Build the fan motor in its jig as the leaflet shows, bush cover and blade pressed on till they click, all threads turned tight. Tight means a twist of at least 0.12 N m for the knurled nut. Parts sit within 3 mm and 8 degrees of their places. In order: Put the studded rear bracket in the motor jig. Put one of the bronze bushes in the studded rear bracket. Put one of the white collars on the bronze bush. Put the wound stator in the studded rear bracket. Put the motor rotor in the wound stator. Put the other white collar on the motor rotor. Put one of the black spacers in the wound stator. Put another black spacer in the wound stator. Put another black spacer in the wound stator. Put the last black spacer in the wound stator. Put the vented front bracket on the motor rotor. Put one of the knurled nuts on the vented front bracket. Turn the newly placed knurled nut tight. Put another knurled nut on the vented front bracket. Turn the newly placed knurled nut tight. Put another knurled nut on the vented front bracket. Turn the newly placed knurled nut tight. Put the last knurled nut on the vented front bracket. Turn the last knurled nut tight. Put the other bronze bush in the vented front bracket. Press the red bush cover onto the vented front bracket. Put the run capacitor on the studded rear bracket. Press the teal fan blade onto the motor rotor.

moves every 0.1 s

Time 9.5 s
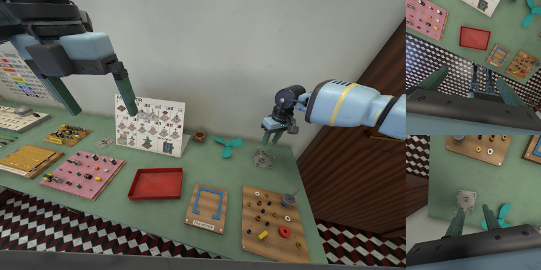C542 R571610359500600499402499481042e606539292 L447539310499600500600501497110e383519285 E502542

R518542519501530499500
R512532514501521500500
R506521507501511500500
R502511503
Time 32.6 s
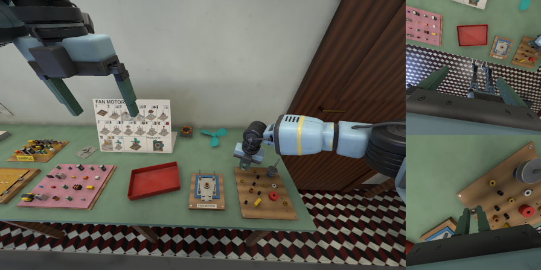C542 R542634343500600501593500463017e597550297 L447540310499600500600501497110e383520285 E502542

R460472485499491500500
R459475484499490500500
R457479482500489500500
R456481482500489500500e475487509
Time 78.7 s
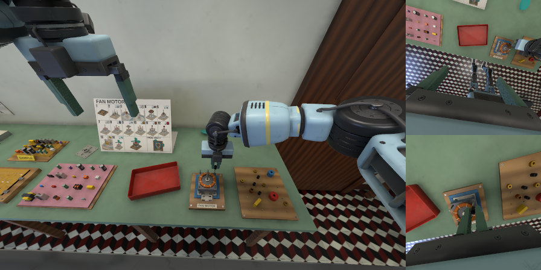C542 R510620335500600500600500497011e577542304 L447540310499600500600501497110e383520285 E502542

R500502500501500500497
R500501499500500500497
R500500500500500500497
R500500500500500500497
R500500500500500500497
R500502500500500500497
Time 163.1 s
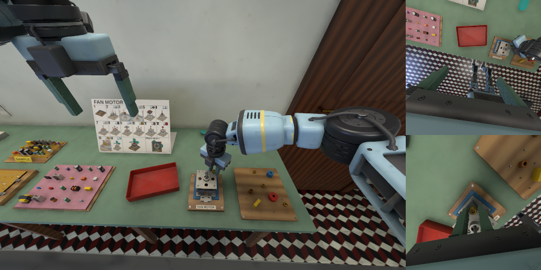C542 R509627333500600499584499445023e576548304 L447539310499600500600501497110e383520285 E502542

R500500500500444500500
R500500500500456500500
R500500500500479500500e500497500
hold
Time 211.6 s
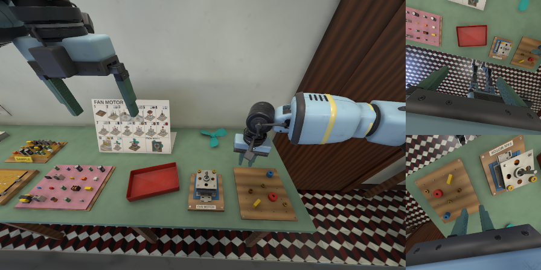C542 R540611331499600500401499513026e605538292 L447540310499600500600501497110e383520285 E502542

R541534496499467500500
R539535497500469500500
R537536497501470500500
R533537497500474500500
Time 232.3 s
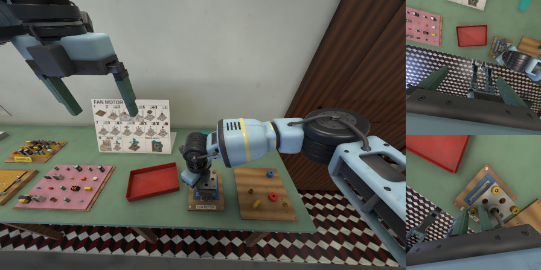C542 R492627318500600500558500582023e565550305 L447539310499600500600501497110e383520285 E502542

R500500500500498500500
hold
hold
R500500500500501500487
hold
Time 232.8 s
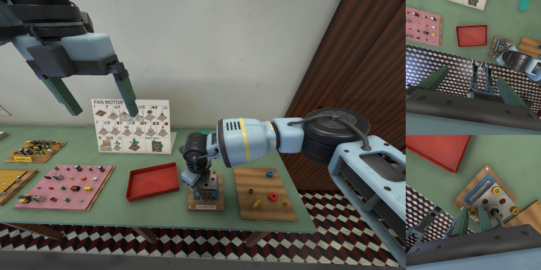C542 R492628318500600500557500582020e565550305 L447539310499600500600501497110e383520285 E502542

R500500500500500500500
R500500500500500500494
R500500500500504500500
R500500500500523500500
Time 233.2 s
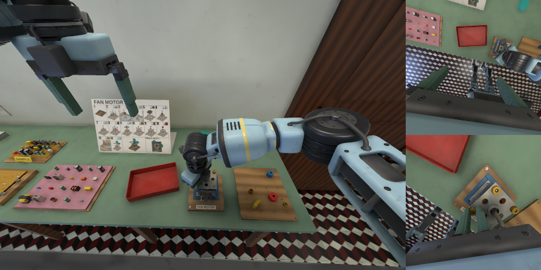C542 R492628318500600500559500580014e565550305 L447539310499600500600501497110e383520285 E502542

R500500501500544500504
R500500501500554500500
R500500501501555500500
R500500501501555500500
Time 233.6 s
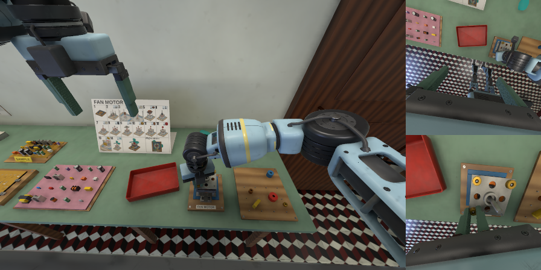C542 R492628318500600500598500519014e565551305 L447539310499600500600501497110e383520285 E502542

R500500501500556500500e499498500
R500500501500555500500
R500500501501555500500
R500500501501556499500
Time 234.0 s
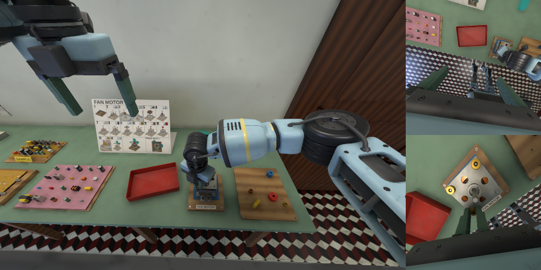C542 R492628318500600500579500439014e566551305 L447539310499600500600501497110e383520285 E502542

R500500501501556499500
R500499501501555500500
R500499501501555500500e500498500
R500499501501556500500
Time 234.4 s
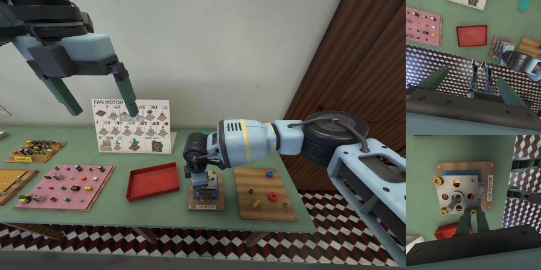C542 R492628318500600500507500400014e566551305 L447539310499600500600501497110e383520285 E502542

R500499501501556500500
R500499501501555500500
R500499501501555500500
R500499501501556500500e499498500
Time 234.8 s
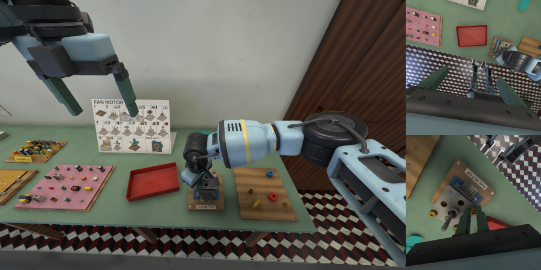C542 R492628318500600500430500428014e566552305 L447539310499600500600501497110e383520285 E502542

R500499501501556500500
R500499501501555499500
R500499501501555499500
R500499501501556500500
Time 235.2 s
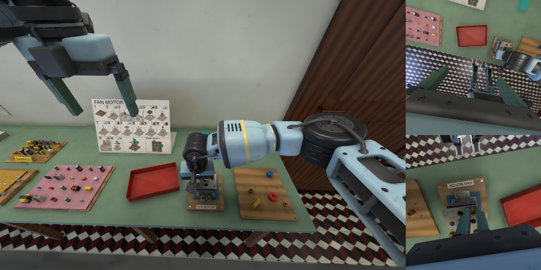C542 R492628318500600500400500505014e566553305 L447540310499600500600501497110e383520285 E502542

R500499501501556500500e500499501
R500499501501556500500
R500499501501556500500
R500499501500556499500
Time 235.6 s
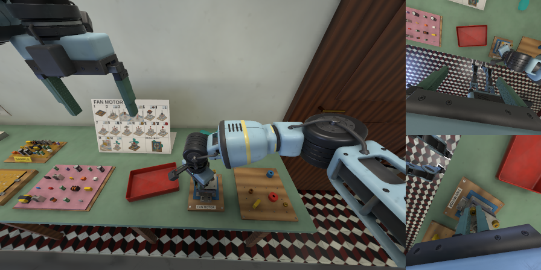C542 R492628317500600500438500578014e566553305 L447539310499600500600501497110e383519285 E502542

R500499501500552500500
R500499500501532500500
hold
hold
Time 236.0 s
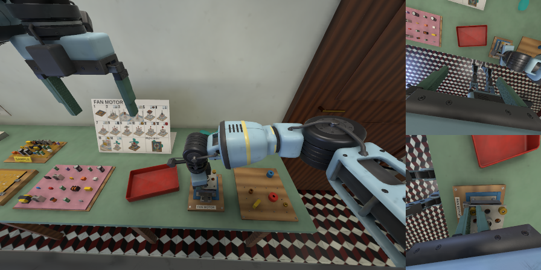C542 R492628317500600500483500598014e566554305 L447539310499600500600501497110e383519285 E502542

R500499501500500500500
hold
R500499501500500500510
R500499501500500500509
hold
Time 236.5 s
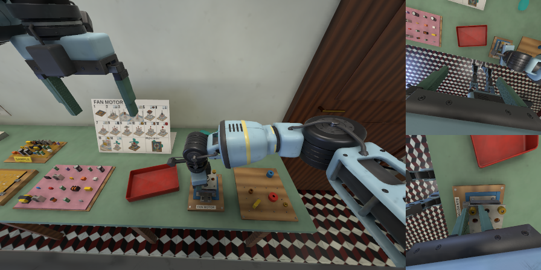C542 R492627318500600500483500599023e566554305 L447539310499600500600501497110e383519285 E502542

hold
R500500499500496500500
R500500499500476500500e498495500
R500500500500455500500
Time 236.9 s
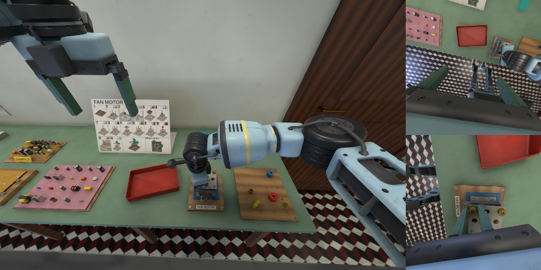C542 R492627318500600500468500595023e566553305 L447539310499600500600501497110e383520285 E502542

R500500500500446500500
R500501500499445500500
R500500500500445500500
R500500500500444500500
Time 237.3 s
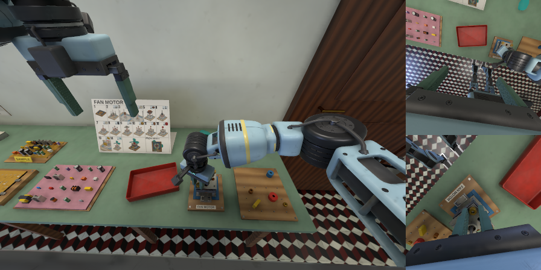C542 R492628318500600500408500540023e566553305 L447540310499600500600501497110e383520285 E502542

R500500500500445500500
R500500500500445500500
R500500500500444500500
R500500500500444500500e499495501
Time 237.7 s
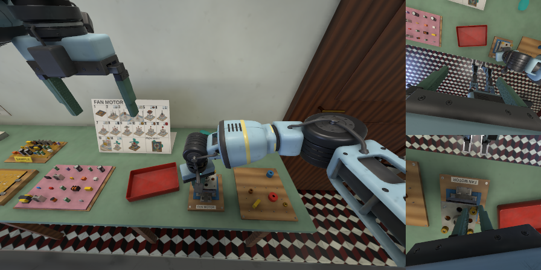C542 R492628318500600500409500458023e566552305 L447540310499600500600501497110e383520285 E502542

R500499500499444500500
R500499500499445500500
R500500500500445500500
R500500500500445500500
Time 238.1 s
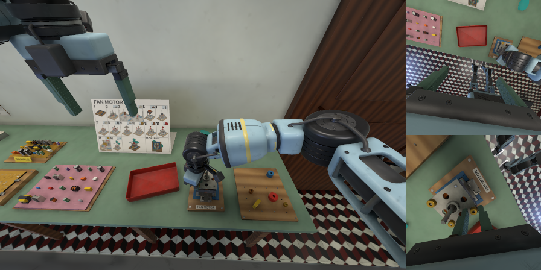C542 R492627318500600500471500404023e566551305 L447539310499600500600501497110e383519285 E502542

R500500500500444500500
R500500500499444500500
R500500500499444500500
R500500500500444500500e499496500
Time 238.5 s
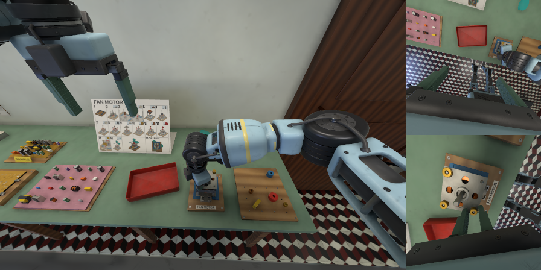C542 R492627317500600500553500415023e565551305 L447539310499600500600501497110e383519285 E502542

R500500500500445500500
R500500500499445500500
R500500500499444500500
R500500500500444500500
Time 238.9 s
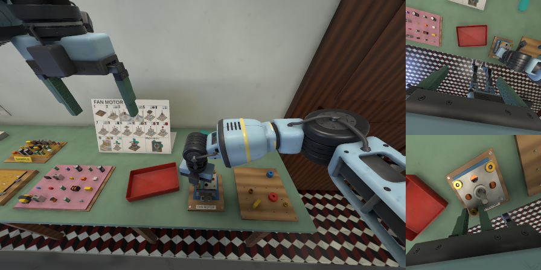C542 R492627318500600500599500483023e565550305 L447539310499600500600501497110e383520285 E502542

R500500500500445500500
R500500500499445500500
R500500500499444500500
R500500500500448500500e499496500
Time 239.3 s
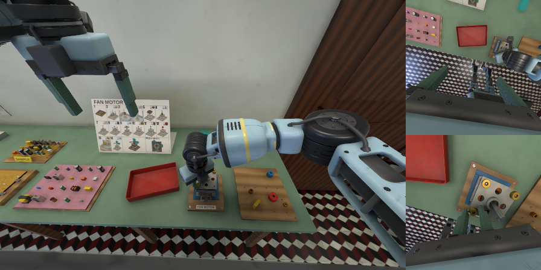C542 R492627318500600500578500563023e565550305 L447539310499600500600501497110e383520285 E502542

R500500500500468500500
hold
hold
R500500500500500500500
hold
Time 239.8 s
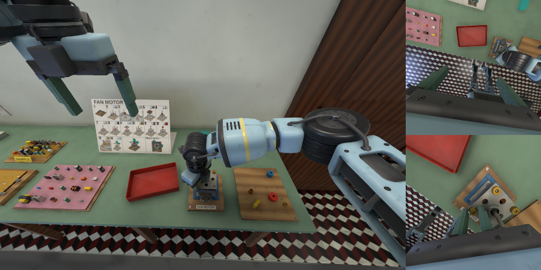C542 R492628318500600500557500582023e565550305 L447539310499600500600501497110e383520285 E502542

R500500500500500500487
hold
hold
R500500500500500500494
R500500500500504500500
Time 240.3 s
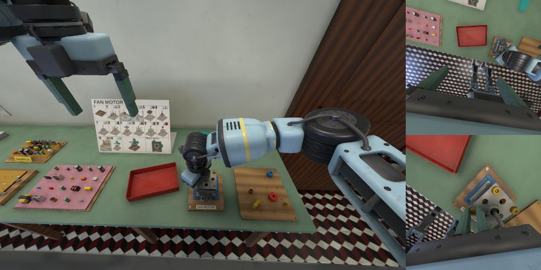C542 R492628318500600500557500582014e565550305 L447539310499600500600501497110e383520285 E502542

R500500501500523500500
R500500501500544500504
R500500501501554500500
R500500501501556500500
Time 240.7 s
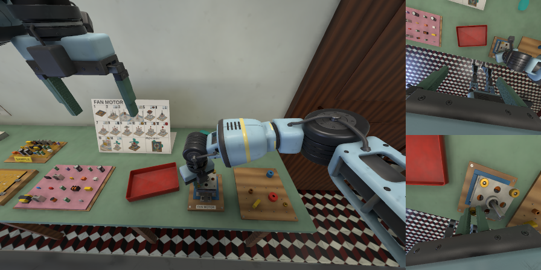C542 R492628318500600500592500539014e565550305 L447539310499600500600501497110e383520285 E502542

R500500500501556500500
R500500500500555500500e499498500
R500500500500555500500
R500500501501556500500
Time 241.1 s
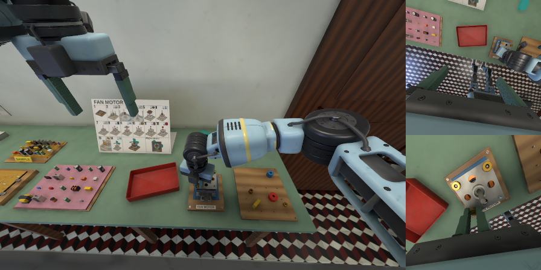C542 R492628318500600500590500457014e565550305 L447539310499600500600501497110e383520285 E502542

R500500501501556500500
R500500501501555500500
R500500501500555500500
R500500501500556500500e499498500
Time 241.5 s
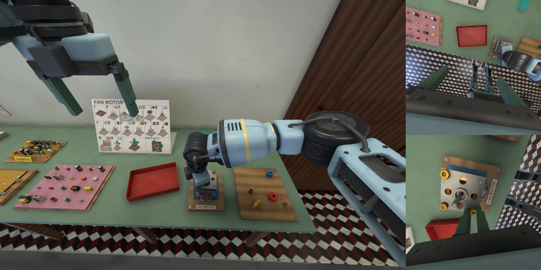C542 R492628318500600500528500404014e566551305 L447539310499600500600501497110e383520285 E502542

R500500501501556500500
R500500501501556499500
R500500501501555499500
R500500501501555500500
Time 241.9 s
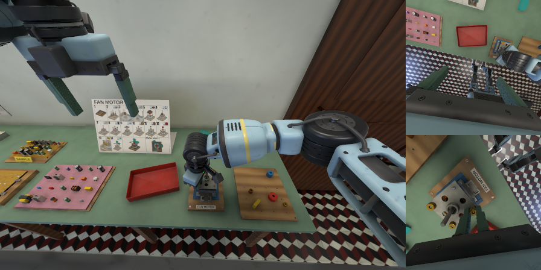C542 R492628318500600500447500415014e566551305 L447540310499600500600501497110e383520285 E502542

R500500501501556500500
R500500501501556500500
R500500501501556500500e499499500
R500500501501555500500
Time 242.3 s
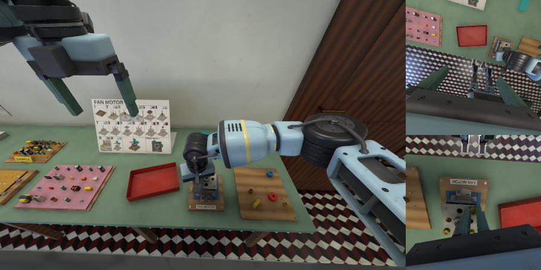C542 R492628318500600500401500485014e566552305 L447540310499600500600501497110e383520285 E502542

R500500501501555499500
R500500501501555499500
R500500501501556500500
R500499501501556500500e500499501
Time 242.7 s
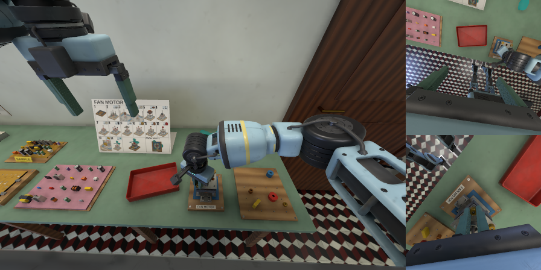C542 R492628318500600500423500563014e566554305 L447540310499600500600501497110e383520285 E502542

R500499501500556500500
R500499501500552500500
R500499501500532500500
R500499501500511500500
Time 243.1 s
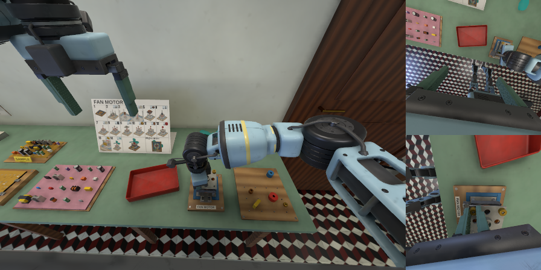C542 R492628317500600500481500598014e566554305 L447539310499600500600501497110e383519285 E502542

hold
hold
R500499501500500500510
R500499501500500500509
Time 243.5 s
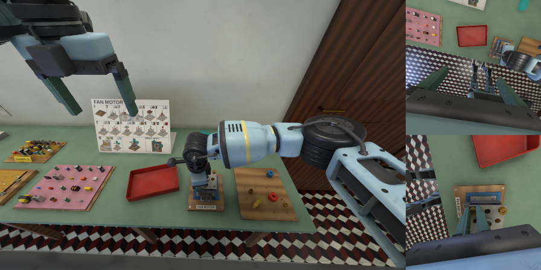C542 R492628318500600500483500599017e566554305 L447539310499600500600501497110e383519285 E502542

hold
hold
R500501499500487500500
R500500499500464500500
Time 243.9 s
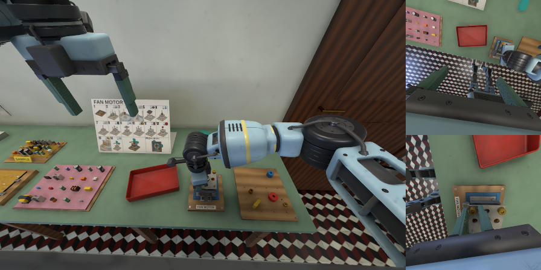C542 R492627318500600500475500597023e566554305 L447539310499600500600501497110e383520285 E502542

R500500500500449500500
R500500500500444500500e498495500
R500500500500444500500
R500500500500443500500
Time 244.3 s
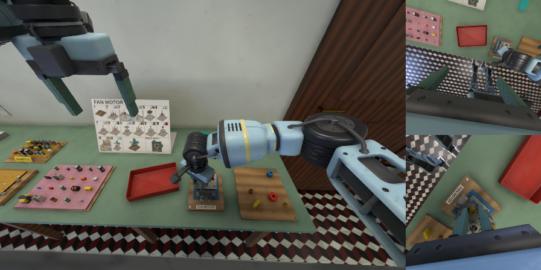C542 R492627318500600500413500549023e566552305 L447539310499600500600501497110e383520285 E502542

R500501500499444500500
R500500500500444500500
R500500500500444500500
R500500500500444500500
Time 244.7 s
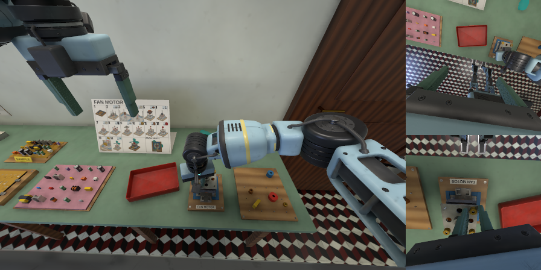C542 R492628318500600500406500466023e566552305 L447540310499600500600501497110e383520285 E502542

R500500500500444500500
R500500500500443500500e499495500
R500500500499444500500
R500499500499444500500
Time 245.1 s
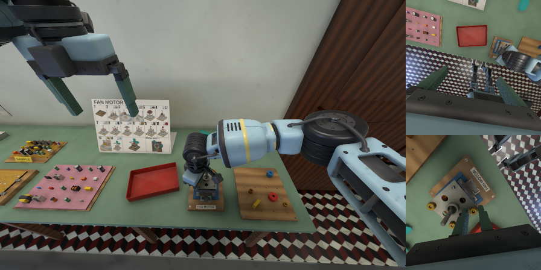C542 R492628318500600500464500407023e565551305 L447540310499600500600501497110e383520285 E502542

R501500500499444500500
R500500500500444500500
R500500500500444500500
R500500500500443500500
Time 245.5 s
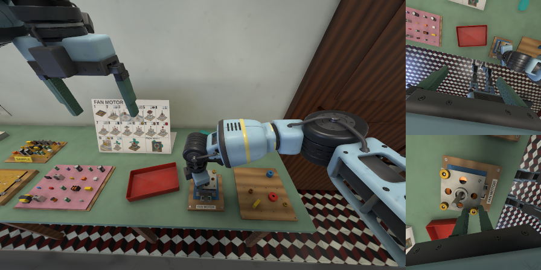C542 R492628318500600500547500412023e565551305 L447540310499600500600501497110e383520285 E502542

R500500500499443500500
R500500500499444500500
R500500500500444500500e499496501
R500500500500443500500
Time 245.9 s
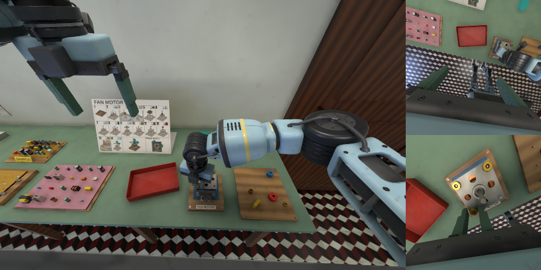C542 R492628318500600500597500478023e565550305 L447539310499600500600501497110e383520285 E502542

R500500500500456500500
R500499500500480500500
hold
hold
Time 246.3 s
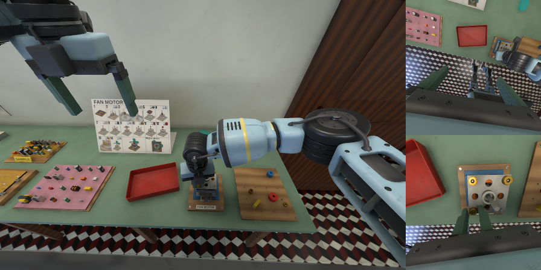C542 R492627318500600500598500517023e565550305 L447539310499600500600501497110e383519285 E502542

hold
R500500500500500500487
hold
hold
R500500500500500500494
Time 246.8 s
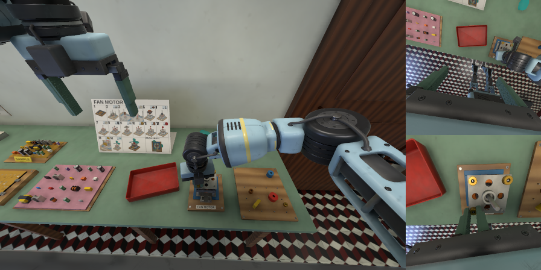C542 R492627318500600500598500517014e565550305 L447539310499600500600501497110e383520285 E502542

R500500500500513500500
R500500500500535500500
R500500500500550500504
R500500500500555500500
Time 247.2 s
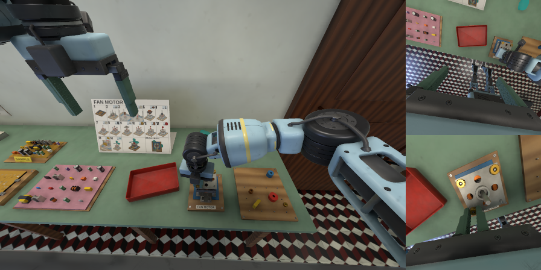C542 R492627318500600500596500472014e565550305 L447539310499600500600501497110e383520285 E502542

R500500500500555500500e500498500
R500500500501555500500
R500500500501555500500
R499500500500555500500
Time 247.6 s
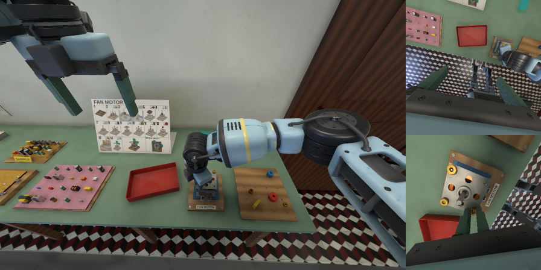C542 R492627318500600500544500410014e565550305 L447539310499600500600501497110e383520285 E502542

R499500500500556500500
R499500500501555500500
R499500500501555500500e499499500
R499500501501555500500
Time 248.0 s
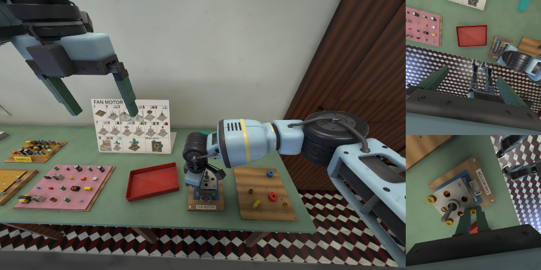C542 R492627317500600500462500407014e565551305 L447539310499600500600501497110e383520285 E502542

R499500501501556500500
R499500501501556500500
R499500501501556500500
R499500501501555500500e500499500
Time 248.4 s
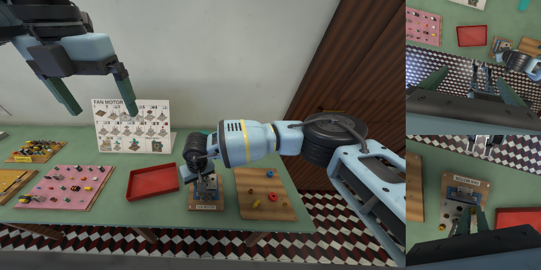C542 R492628317500600500405500467014e566552305 L447539310499600500600501497110e383520285 E502542

R500500501501555500500
R500500501501556500500
R500500501500544500500
R500500500500522500500
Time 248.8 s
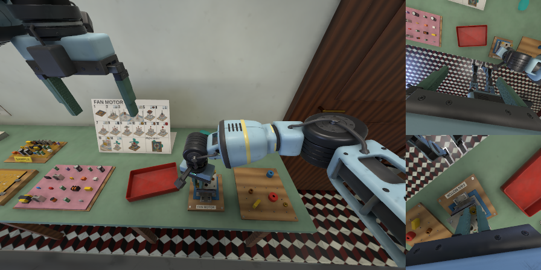C542 R492628318500600500409500541015e566552305 L447539310499600500600501497110e383520285 E502542

hold
hold
R499500500500513500500
R499500500500525500500
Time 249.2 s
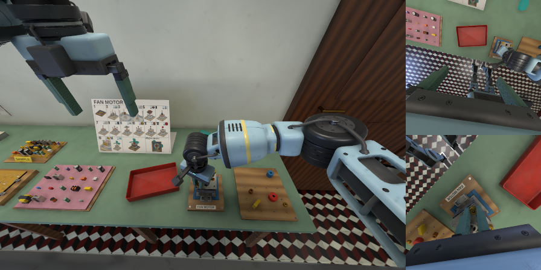C542 R492628318500600500415500553015e566553305 L447539310499600500600501497110e383520285 E502542

R499500500500519500500
hold
hold
R499500500500511500500e499497500
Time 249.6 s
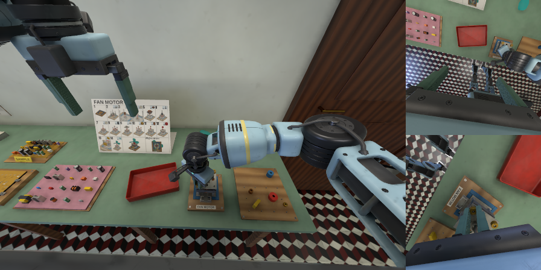C542 R492628318500600500425500566014e566553305 L447539310499600500600501497110e383520285 E502542

R499500500500521500500
R499500500500516500500
hold
R500500501
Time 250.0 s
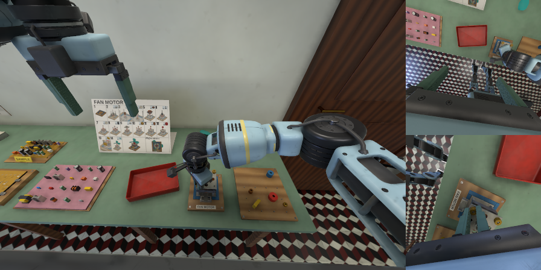C542 R492628318500600500440500580014e566553305 L447539310499600500600501497110e383520285 E502542

hold
R500500501500503500500
R500500501500512500500
R500500501500521500500
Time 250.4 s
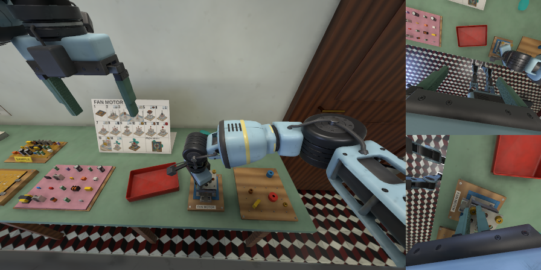C542 R492628318500600500450500586015e566553305 L447539310499600500600501497110e383520285 E502542

R500500500500516500500
hold
hold
R499500500500501500510
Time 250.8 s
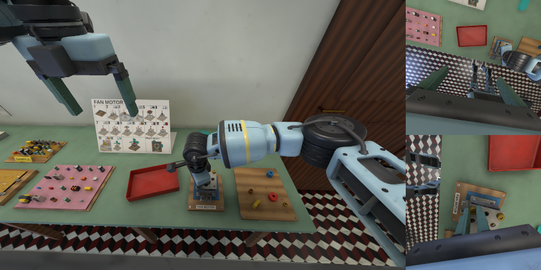C542 R492628318500600500458500591015e566553305 L447539310499600500600501497110e383520285 E502542

R499500500500501500508
hold
hold
R501499500
